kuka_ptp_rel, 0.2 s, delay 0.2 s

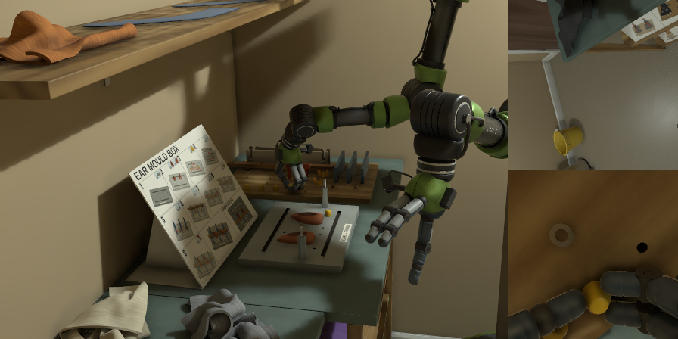R joints 15 6 83 -36 -70 -114, 505 -394 22, 0 0 -100, -28 96 0, 10, tips 0 -13 128, 12 13 131, -12 14 131. L joints 25 29 82 0 -105 0, 683 497 234, 66 30 -69, -63 -29 -72, 126, tips 0 75 145, 12 -74 147, -12 -74 147. Torso joints 718. Base. Camera 1176 1286 690, -30 -90 -31, -94 33 -5

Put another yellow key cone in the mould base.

R: PTP_REL {A1 -4.72, A2 1.20, A3 0.57, A4 -0.98, A5 -4.23, A6 2.83}
R: GRIP(0.0)
L: PTP_REL {A1 0.00, A2 0.03, A3 -0.08, A4 0.00, A5 0.03, A6 0.00}
